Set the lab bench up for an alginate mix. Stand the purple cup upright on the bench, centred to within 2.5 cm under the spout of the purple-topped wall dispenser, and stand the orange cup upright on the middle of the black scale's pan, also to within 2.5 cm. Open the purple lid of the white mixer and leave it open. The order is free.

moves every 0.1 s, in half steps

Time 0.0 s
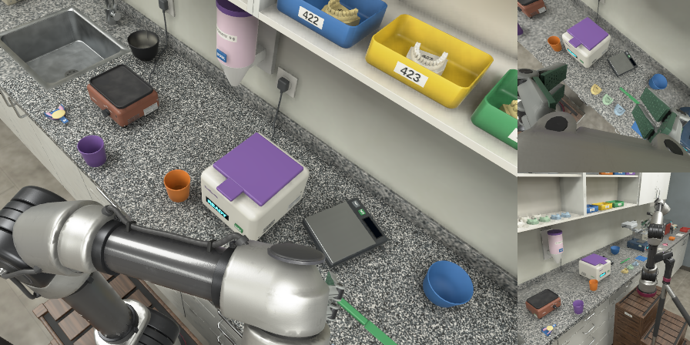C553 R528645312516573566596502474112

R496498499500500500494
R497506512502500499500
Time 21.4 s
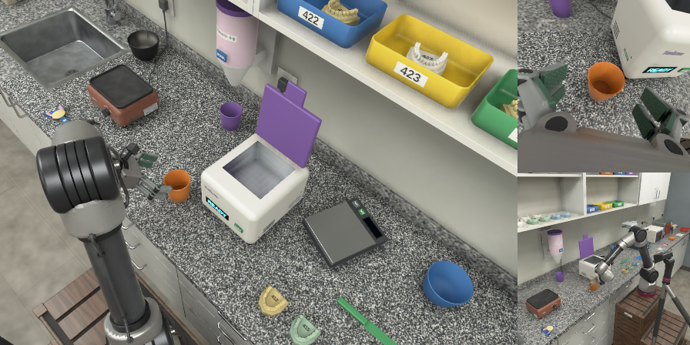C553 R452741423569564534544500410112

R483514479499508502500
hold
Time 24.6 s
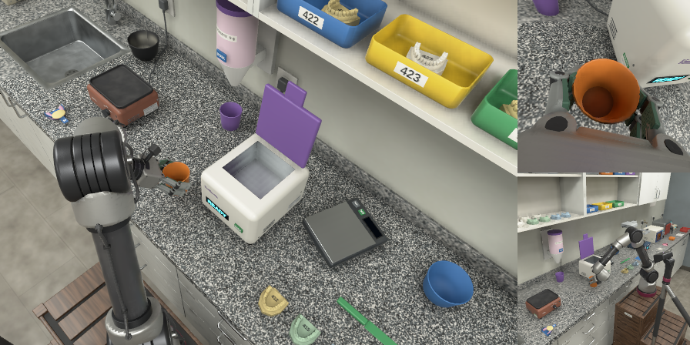C553 R465747429569565532542500409073

hold
hold
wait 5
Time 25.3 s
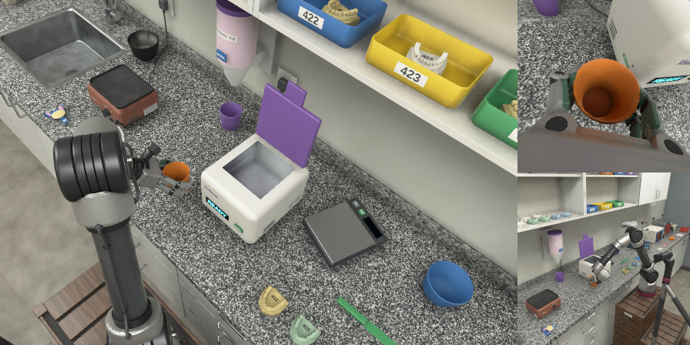C553 R465746429569565532542500409073

R495478480500502500500
R493456460500504500500
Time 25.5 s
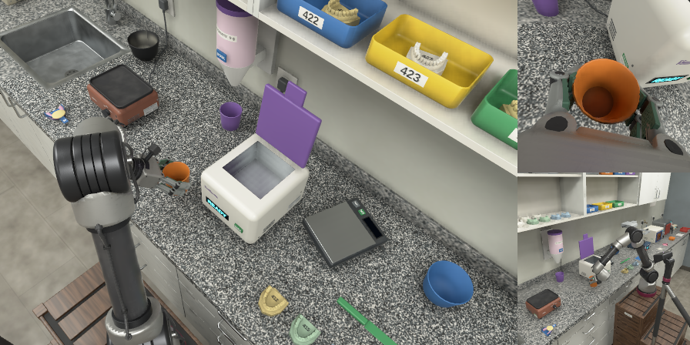C553 R465745428570565532542500409074

R496434441500506500500
R505420431500508500500
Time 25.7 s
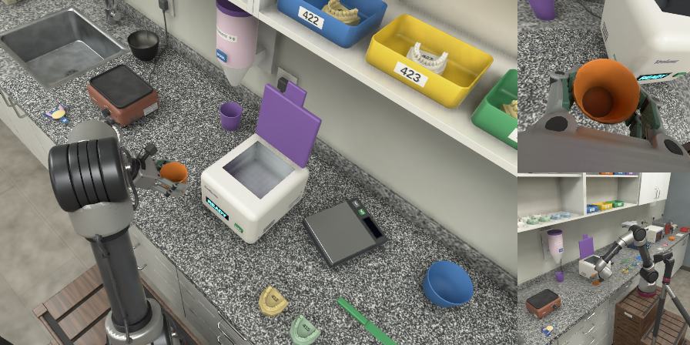C553 R464739422570564531540500408073

R517412426500508500500
R531412426498506499500
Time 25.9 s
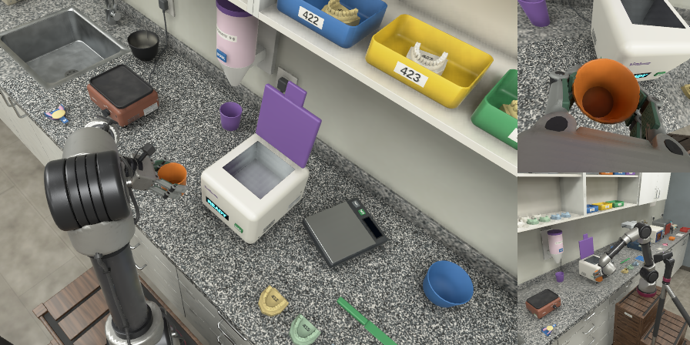C553 R465730415570565529538501408073

R545414430498506499500
R555416432498508499500
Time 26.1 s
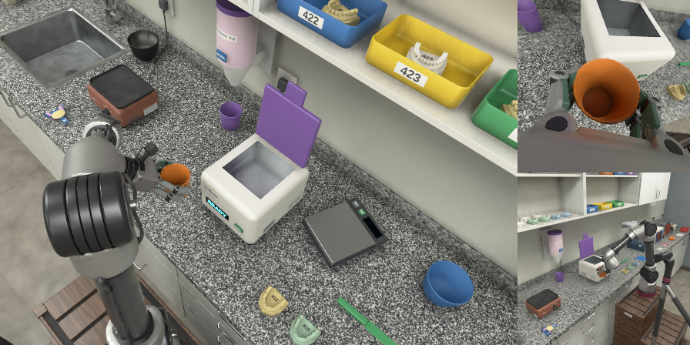C553 R470722407571565528537500407073

R567422438500508500500
R577428443500510500500
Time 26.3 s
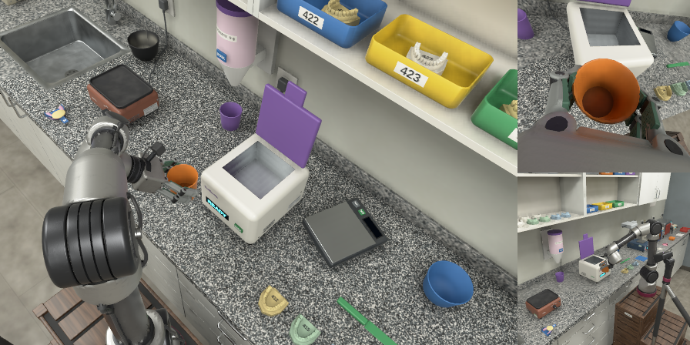C553 R477714401571565526534500406073

R588438448500510500500
R596446456499510498500
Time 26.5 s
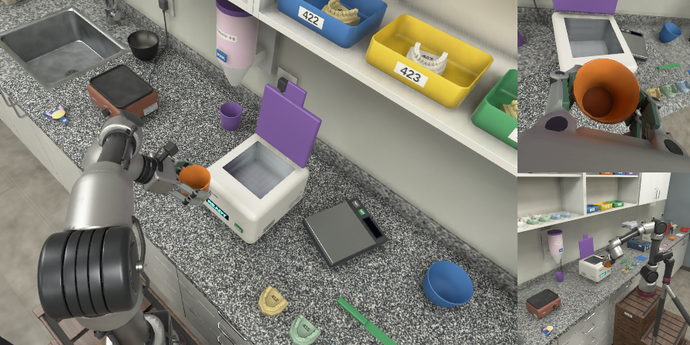C553 R485707396571566524531501405073

R604456463499510498500
R608466470501512498500
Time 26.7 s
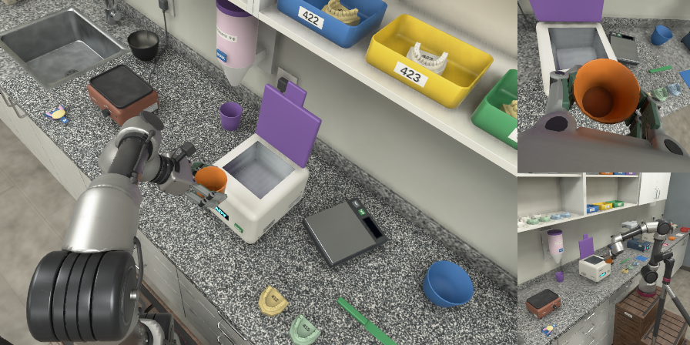C553 R496703392572566521528500404073

R611476475501512498500
R614482478501510496500
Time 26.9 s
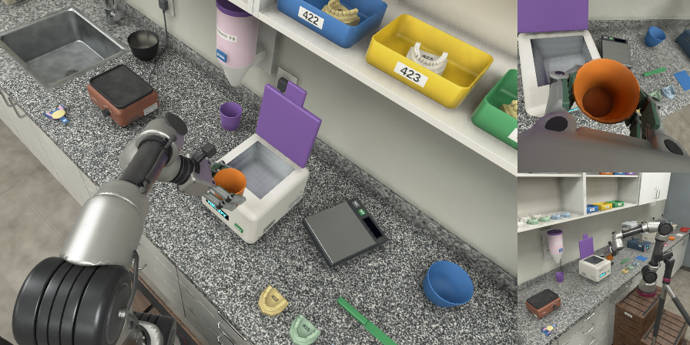C553 R508701390573566518524500403073

R615490483501510496500
R616498485501508496500
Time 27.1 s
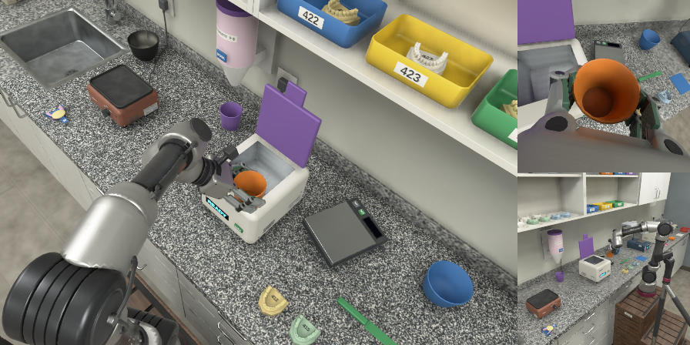C553 R520700388574565516521500402073

R615510489499508498500
R612520492501506498500
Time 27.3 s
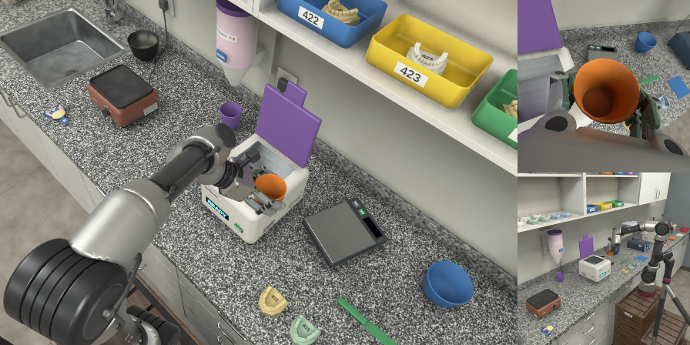C553 R532701387575565514518500402073

R608532500
R605544505501500496500
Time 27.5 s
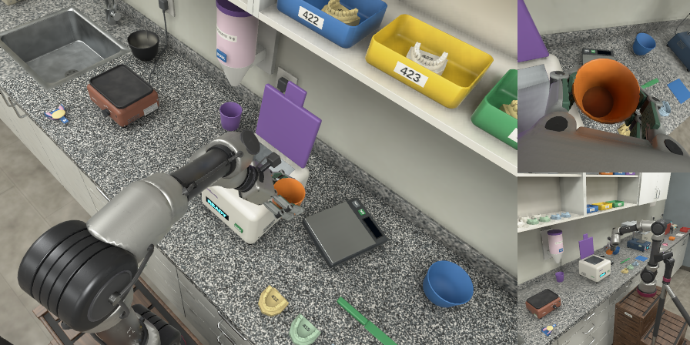C553 R544704387575565513517500401073

R597558509499498496500
R592566512501496498500
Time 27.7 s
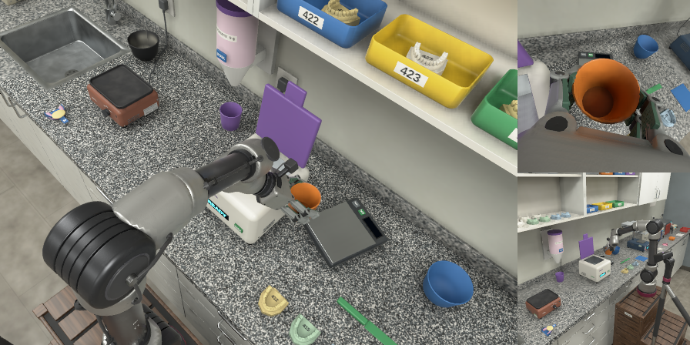C553 R554710388576564513517500401073

R587570514500492500500
R585574516500490500500
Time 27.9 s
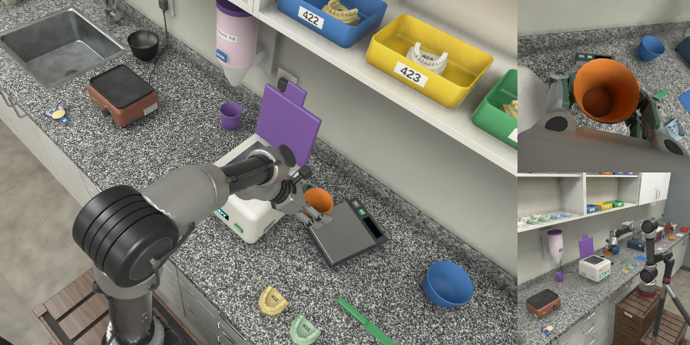C553 R564718389575564515519500402073

R582576517501490498500
R582578519501488498500
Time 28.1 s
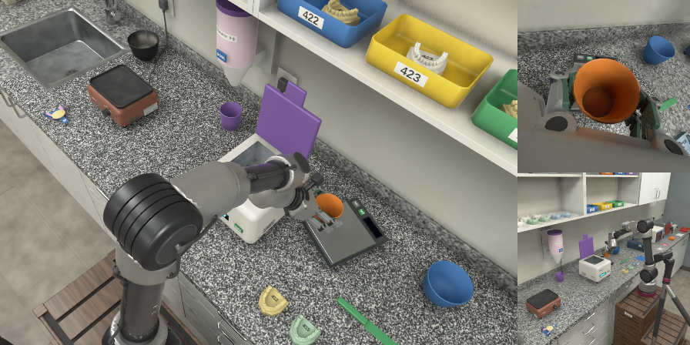C553 R573726391575564518523500403073

R578576518500488500500
R572572516500488500500
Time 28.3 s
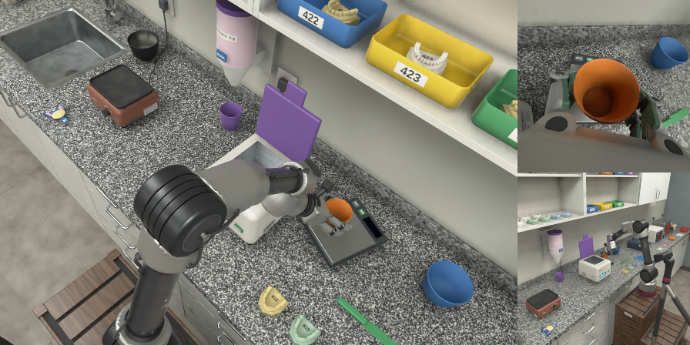C553 R581734393574565521527500404073

R556556514500490500500
R539540509500492500500
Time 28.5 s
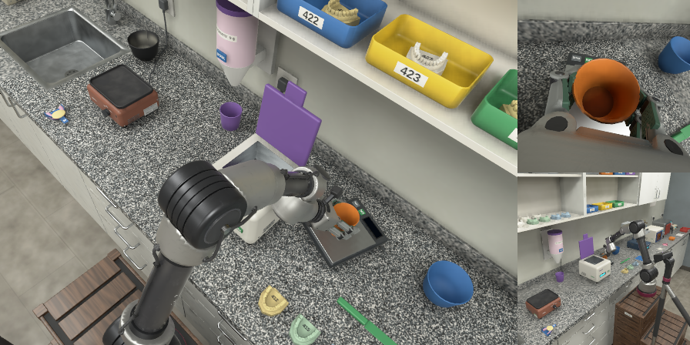C553 R588741395573565523531500405073

R517518505
R506506502
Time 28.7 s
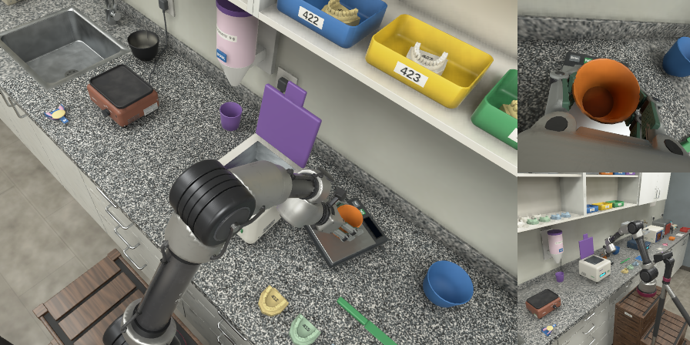C553 R590743395572565525533500405074

hold
hold
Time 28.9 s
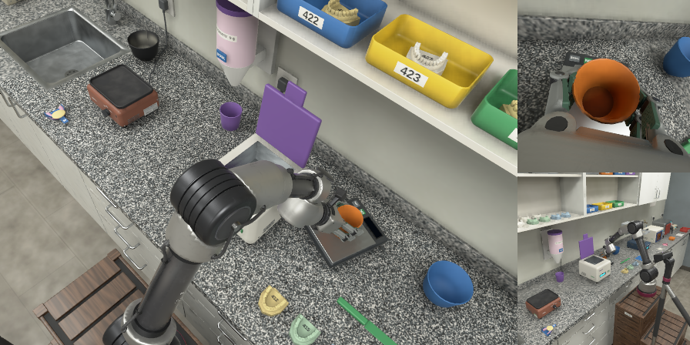C553 R590744396572565525533500405073

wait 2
R496496499
R496496501
hold
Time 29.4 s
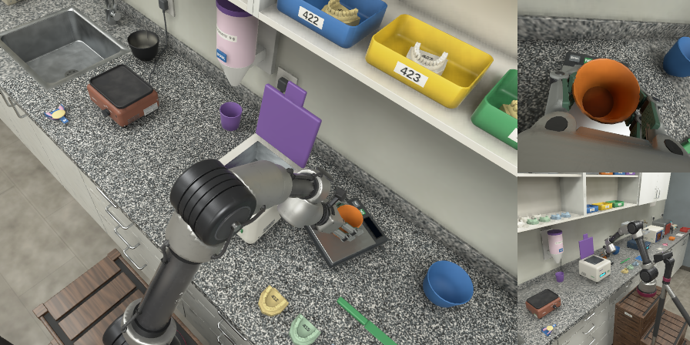C553 R590744396572565525533500405073

hold
hold
R498498499
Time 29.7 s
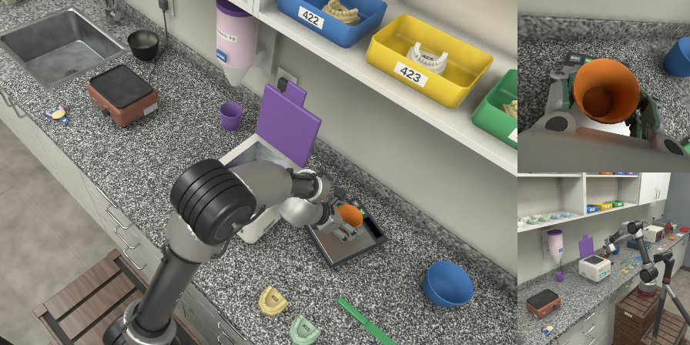C553 R590744396572565525533500405073

R498502499
R498506499
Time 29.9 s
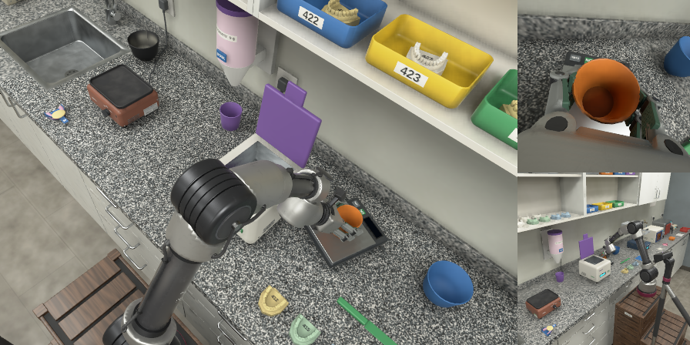C553 R590744396572565525533500405073

R498508499
R498508499
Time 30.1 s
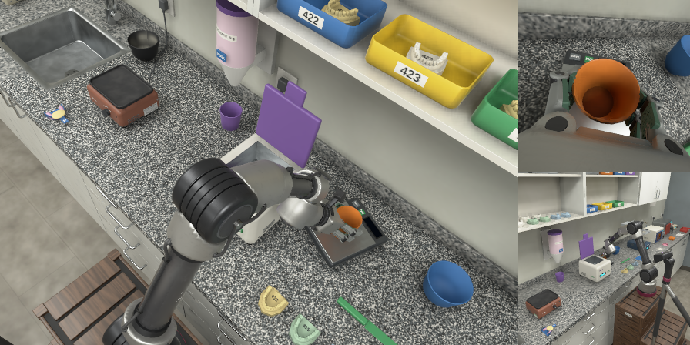C553 R590745396572565525533500405073

R498508499
R497508497
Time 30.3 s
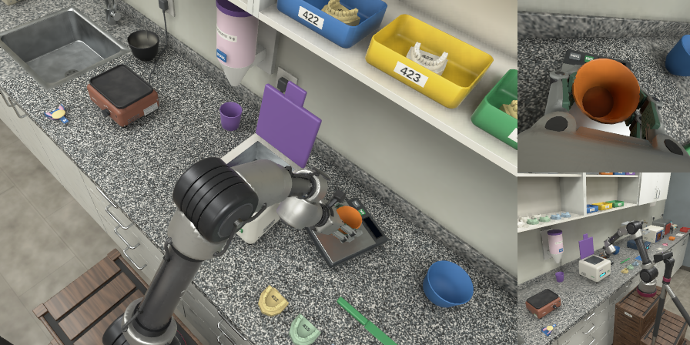C553 R590746396572564525533500405074

R498496499
hold
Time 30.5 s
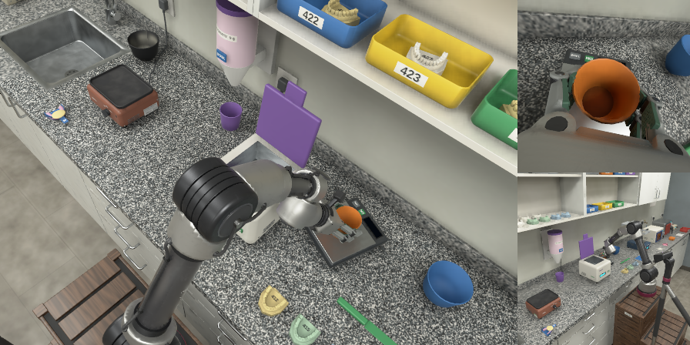C553 R590746396572565525532500405074

hold
hold
hold
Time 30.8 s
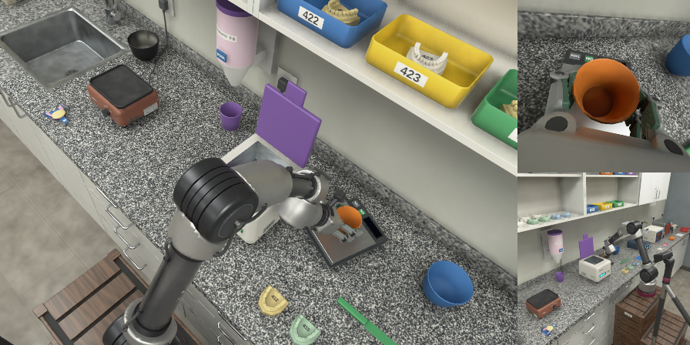C553 R590746396572565525533500405073

hold
R497496497500500500538
hold
